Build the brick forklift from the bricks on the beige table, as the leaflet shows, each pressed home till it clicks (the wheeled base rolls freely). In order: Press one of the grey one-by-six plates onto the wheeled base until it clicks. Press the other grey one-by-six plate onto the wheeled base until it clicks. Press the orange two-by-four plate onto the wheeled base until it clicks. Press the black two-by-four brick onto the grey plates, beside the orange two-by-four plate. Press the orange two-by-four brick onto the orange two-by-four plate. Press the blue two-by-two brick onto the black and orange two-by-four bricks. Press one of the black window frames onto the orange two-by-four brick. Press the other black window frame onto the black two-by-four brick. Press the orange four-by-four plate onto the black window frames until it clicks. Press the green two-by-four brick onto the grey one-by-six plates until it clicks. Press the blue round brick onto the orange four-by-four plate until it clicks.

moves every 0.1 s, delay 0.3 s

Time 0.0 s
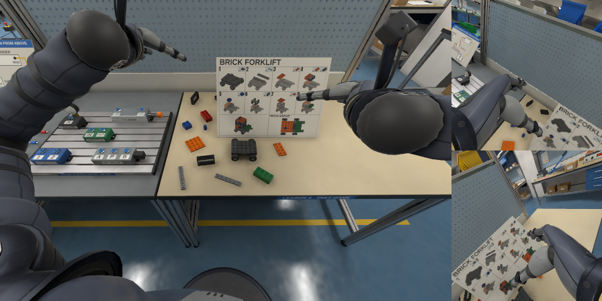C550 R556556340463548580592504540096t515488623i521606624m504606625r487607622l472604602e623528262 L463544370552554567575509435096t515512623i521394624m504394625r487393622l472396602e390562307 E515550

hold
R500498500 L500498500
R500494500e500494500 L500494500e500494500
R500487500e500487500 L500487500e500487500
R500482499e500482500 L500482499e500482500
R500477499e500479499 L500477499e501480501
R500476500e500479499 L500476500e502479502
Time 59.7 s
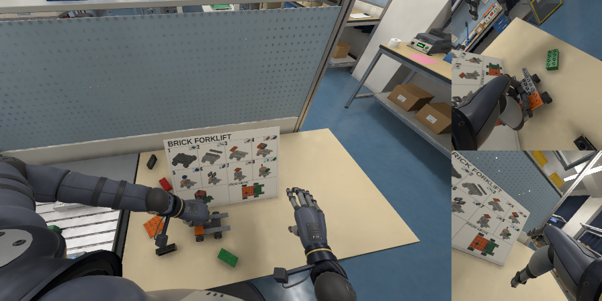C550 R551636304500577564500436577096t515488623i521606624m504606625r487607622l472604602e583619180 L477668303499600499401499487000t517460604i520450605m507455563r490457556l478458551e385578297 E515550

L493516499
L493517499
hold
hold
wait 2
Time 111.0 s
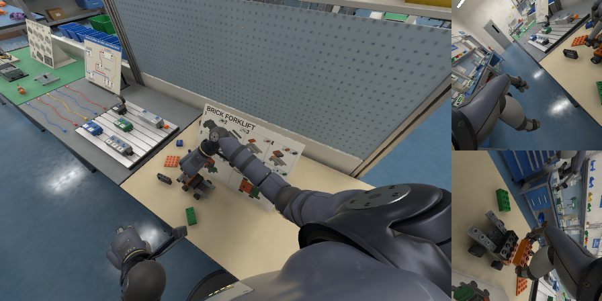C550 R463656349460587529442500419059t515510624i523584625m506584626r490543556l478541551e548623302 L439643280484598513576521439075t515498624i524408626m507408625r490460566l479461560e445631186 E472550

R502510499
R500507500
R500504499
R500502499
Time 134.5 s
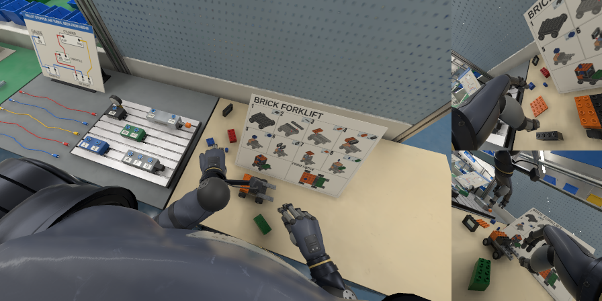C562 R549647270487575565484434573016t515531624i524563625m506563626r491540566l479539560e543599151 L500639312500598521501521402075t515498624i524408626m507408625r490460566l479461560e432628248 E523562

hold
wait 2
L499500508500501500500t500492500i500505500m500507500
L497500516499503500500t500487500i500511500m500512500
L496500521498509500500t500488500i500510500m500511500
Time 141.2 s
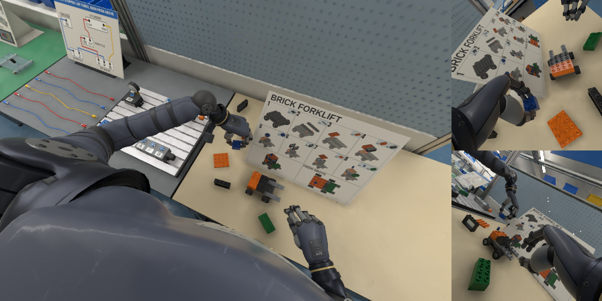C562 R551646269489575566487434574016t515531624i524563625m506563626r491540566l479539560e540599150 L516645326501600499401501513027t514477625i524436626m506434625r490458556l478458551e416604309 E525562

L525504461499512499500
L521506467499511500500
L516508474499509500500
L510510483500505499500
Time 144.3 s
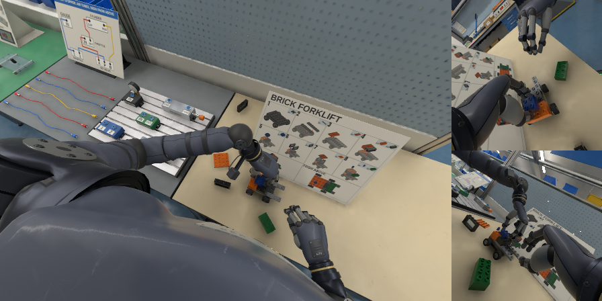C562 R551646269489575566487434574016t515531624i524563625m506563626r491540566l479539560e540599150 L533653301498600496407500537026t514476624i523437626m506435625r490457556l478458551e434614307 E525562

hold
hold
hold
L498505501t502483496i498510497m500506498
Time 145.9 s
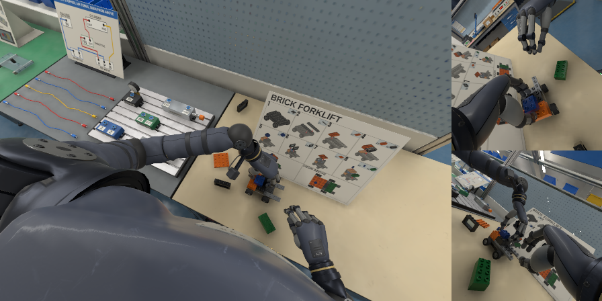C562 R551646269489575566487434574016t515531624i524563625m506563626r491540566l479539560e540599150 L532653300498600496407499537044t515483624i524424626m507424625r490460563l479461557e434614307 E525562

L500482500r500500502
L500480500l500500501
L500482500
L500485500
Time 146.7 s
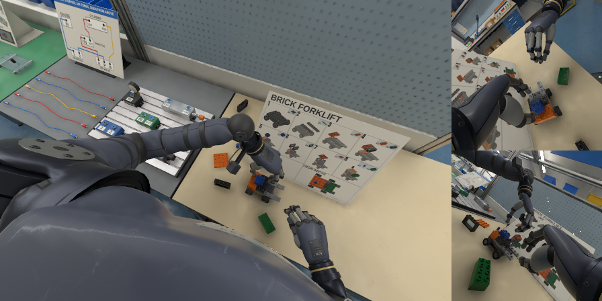C562 R551646269489575566487434574016t515531624i524563625m506563626r491540566l479539560e540599150 L532642301498600496407499537043t515482624i523424626m507424625r490460566l479461560e435612310 E525562

Lt500501500i500498500m499501500
Lt500507501i499491501m499509497
Lt500518501i496480501m498525480
Lt500524499i494479499m500530460
Lt500522498i494482497m501519461
Li496489497
Lm500502491
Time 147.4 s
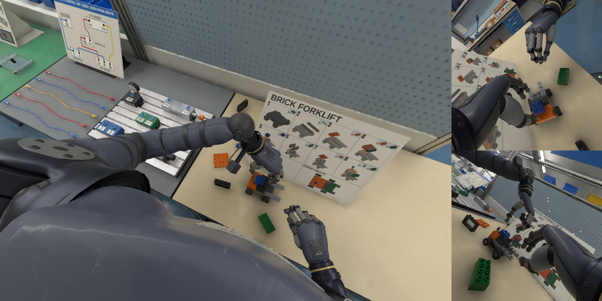C562 R551646269489575566487434574016t515531624i524563625m506563626r491540566l479539560e540599150 L532642301498600496407499537056t515499625i520405627m505451602r490460566l479461560e435612310 E525562

Lm500500494
hold
L495500500t500491502i499508502
L487500500i499511502
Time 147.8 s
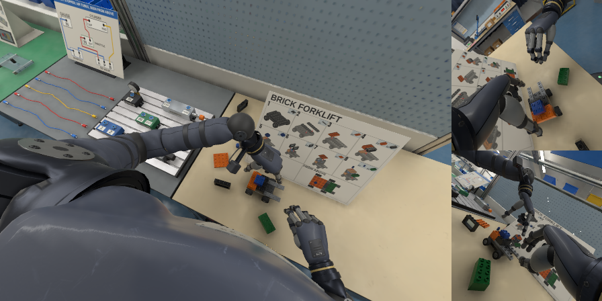C562 R551646269489575566487434574016t515531624i524563625m506563626r491540566l479539560e540599150 L532642301498600496407499537072t515512623i516394624m506457577r490460566l479461560e435612310 E525562

L477500500500499500500t500492501i500507501
L468500500500498500500t500496500i500504500
L460501500501498499500t500501500i500499500e457489488
L454503501502498499500t500495501i500506501m500500499r500500499l500500499
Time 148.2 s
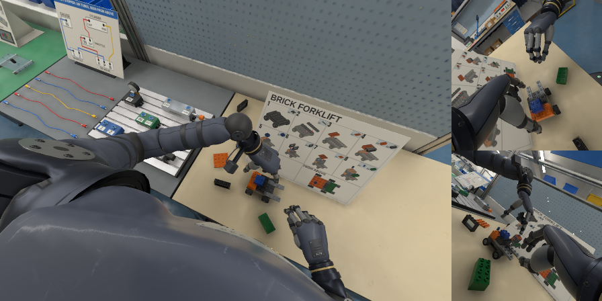C562 R550646269489575566487434574016t515531624i524563625m506563626r491540566l479539560e540599150 L526642301498600496407499536058t515503625i515404626m506456575r490460566l479461560e429611309 E525562

L454508500502497499500t500498500i500501500m501500500r499500500l500499500
L459515500501497500500t500495501i500505501m500500499r500500499l500500499
L469520500501498500500t500487501i500512501m500500497r500500497l500500498
L480523500t500481500i501520500l501500497
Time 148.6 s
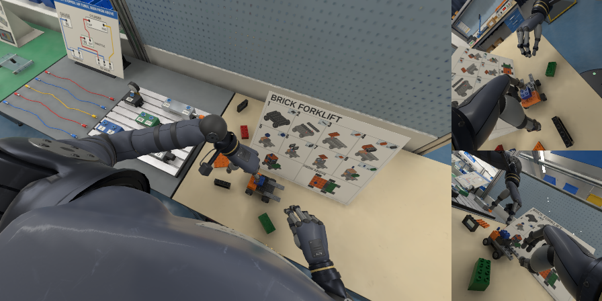C562 R551646269489575566487434574016t515531624i524563625m506563626r491540566l479539560e540599150 L508644301500600499405500532053t515500625i515408626m506456574r490460566l479461559e408603304 E525562

L489522500500499500500m500500497r500500497
L495518500500499500500t500513498i500486498m500500503r500500502l500500502
L499511500i499480499r500500502l500500502
L500505500r500500502
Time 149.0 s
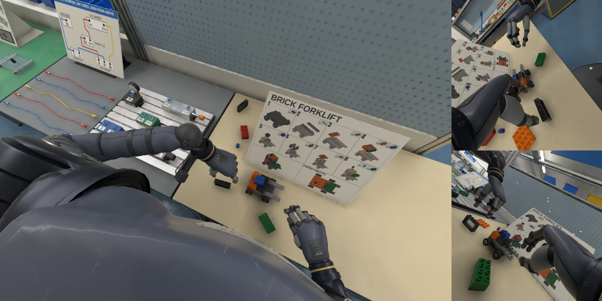C562 R551646269489575566487434574016t515531624i524563625m506563626r491540566l479539560e540599150 L498652301500600500405500530030t515485626i516424627m506456571r490460563l479461557e398598299 E525562

Lr500500502l500500501
hold
hold
hold
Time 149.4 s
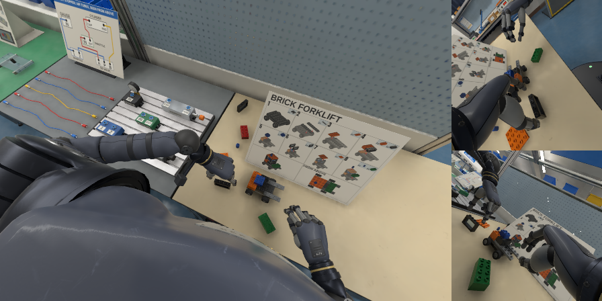C562 R551646269489575566487434574016t515531624i524563625m506563626r491540566l479539560e540599150 L497656301500600500405500530054t515500624i515406626m506456574r490460565l479461559e398599298 E525562

L501506501
L501512501
L501516500
L500517500t500495500i500504500
L501514500t500494500
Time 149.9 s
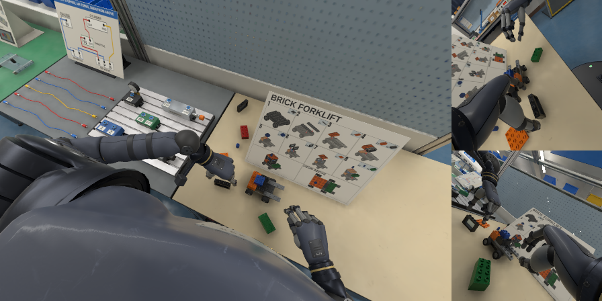C562 R551646269489575566487434574016t515531624i524563625m506563626r491540566l479539560e540599150 L498659301500600500405500530055t515501624i515406626m506456574r490460566l478461559e398599297 E525562

L501509500t500494500i500504500
L500504500t500494500i500504500
Lt500494500i500504500
Lt500495500i500504500
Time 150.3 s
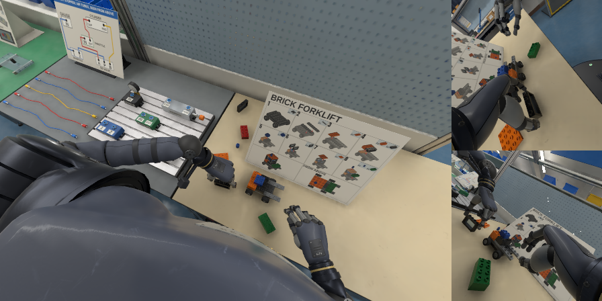C562 R551646269489575566487434574016t515531624i524563625m506563626r491540566l479539560e540599150 L498665301500600500405500530048t515496624i515410626m506456574r490460566l478461559e400602296 E525562

L500500500t500495500i500504500
Lt500500501i500500499
Lt500496500i500504500m500500499r500499499
Lt500491499i500509500m500500497r500500497l501500498
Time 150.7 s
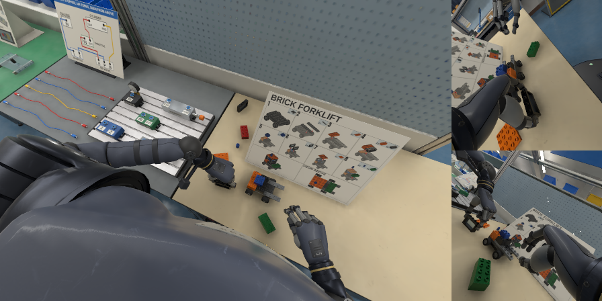C562 R551646269489575566487434574016t515531624i524563625m506563626r491540566l479539560e540599150 L498665301500600500405500530040t515490624i515414625m506456574r490460566l478461559e400602296 E525562

Lt501488499i501511500
Li501511500m500500497r500500497l501500497
Lt500488499i501513499m500500497r500500497
Lm500500497r500500497l501500497
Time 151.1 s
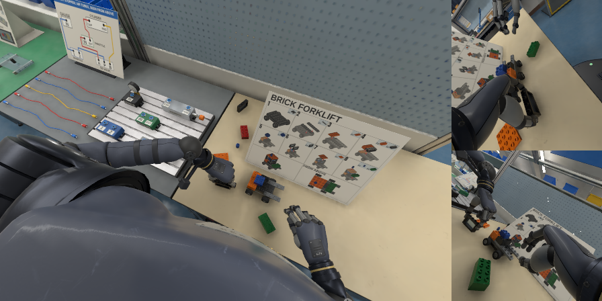C562 R551646269489575566487434574016t515531624i524563625m506563626r491540566l479539560e540599150 L498665301500600500405500530038t515489624i515415625m506456572r490460564l479461558e400602296 E525562

Rt515506500i501511502m500505502r500500501 Lm500500497r500500497
Rt538522491i503539498m501528505r499500517l500500504 Lt501487499i501512500m500500497r500500497l500500498
Rt547540476i503561486m500558498r496527548l497508530 Lm500500497r500499497l500500498
Rt533551462i501562472m498569484r493579545l487543544
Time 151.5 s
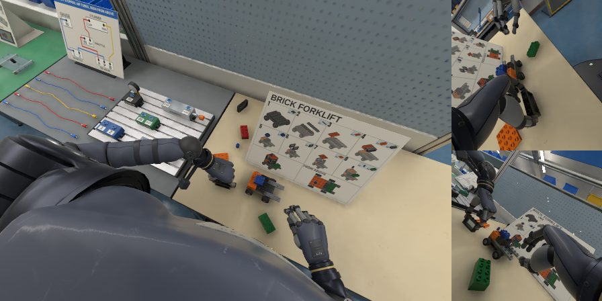C562 R551646269489575566487434574019t525535625i525570627m506567627r491540567l479539560e540599150 L498665301500600500405500530038t515489624i515416625m506456568r490460560l480461554e400602296 E525562

Rt502552458i499535480m497553477r493597512l479576522 Lm500500497l500499498
Rt493532472i499514489m498525484r496572482l483568496 Lr499499499
Rt490514488i500507493m499510491r500521489l493531488
Rt498500500i497494506m500498501r501502498l498508493 Lm500499499r500499499l500499499
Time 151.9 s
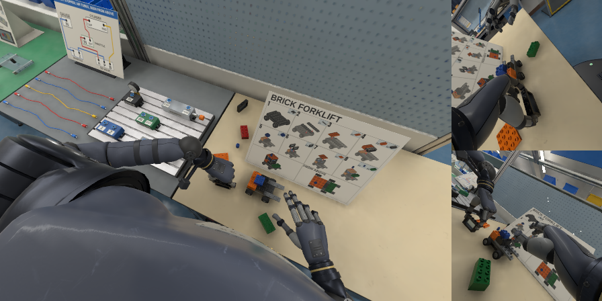C562 R551646269489575566487434574035t569588586i527636604m505639615r483613618l464582605e540599150 L498665301500600500405500530038t515489624i515415626m506456565r491459558l479461552e400602296 E525562

Rt497487509i491464523m499457518r501479512l500495503
Rt490473514i491431527m500411502r504431509l507464512
Rt478461509i496421513m502410463r506409475l517431494 Lr499499499l500499500
Rt468459497i499450501m503448451r505434450l517437468
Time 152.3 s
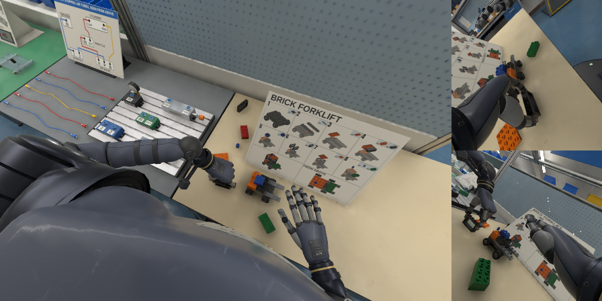C562 R551646269489575566487434574008t557594582i519616619m503617624r484622614l458611595e540599150 L498665301500600500405500530039t515489624i515415626m506455563r490458556l478459551e400602296 E525562

Rt475469493i501474496m502486470r502476456l504465461
Rt486483495i500492498r501497481l505492474
Rt493494496i500498499m500500496r501500494l503499493
R499500501t497498498l502500496 L500499500
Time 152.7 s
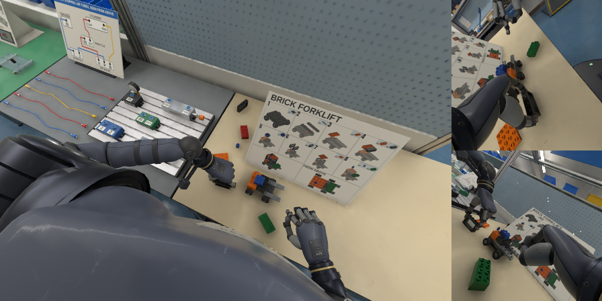C562 R551646269489575566487434574000t526547584i517550625m506544578r489540569l476539566e540599150 L498665301500600500405500530039t515489624i515415626m506455563r490458556l478458551e400602296 E525562

R497500509499499500500t499499498 L500491500
R495500517497498500500t499500499 L500483500
R493499522496497499500i500502501l500500499e539515509 L501481500500498500500
R492498525495496499500i500502501e524519516 L502482500500496500500
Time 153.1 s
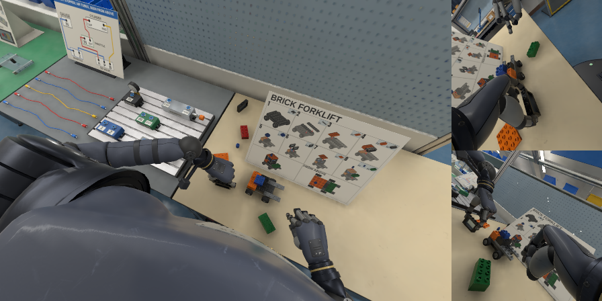C562 R550647271489576565486434574000t522543581i518546624m506544575r490540566l478539560e542600150 L498662301500600500405500530039t515489624i515415626m506455563r490458556l478458551e400601297 E525562

R492498527494495499500e496524525 L502483500500494500500
R489503533492494498500e485531537 L502483501500489500500
R488508538490494498500e494534544 L503483501500485500500
R491514532490494498500e510528540 L506484500500483500500
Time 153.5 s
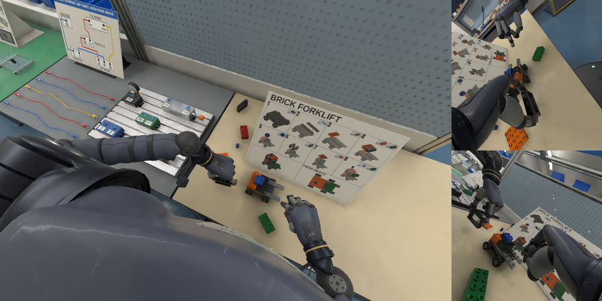C562 R546647283486581557480441578000t521544580i518547624m506544575r490540566l478539559e550609158 L498655301500600500402500522039t515489624i515415626m506455563r490458556l478458551e397599297 E525562

R495519522492494498500e520518529 L509484500500482500500
R498519510495496498500e517509516 L510484500500482500500
R500514502 L511486500500483501500
R499507500 L511488500500483500500
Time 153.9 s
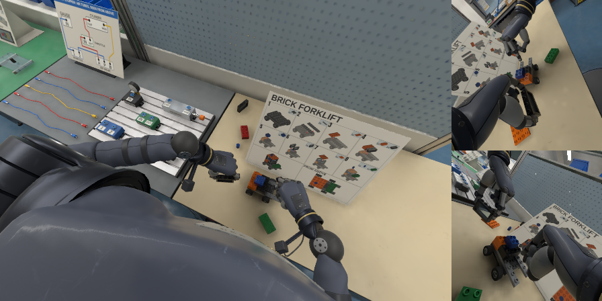C562 R542653294484587546472452583000t521544580i518547624m506544575r490540566l478539559e553620174 L501648301500600500400500499039t515489624i515415626m506455563r490458556l478458551e398602293 E525562

L512489501500482500500
L513490501500482500500
L515492501501482501500
L515493501501482501500
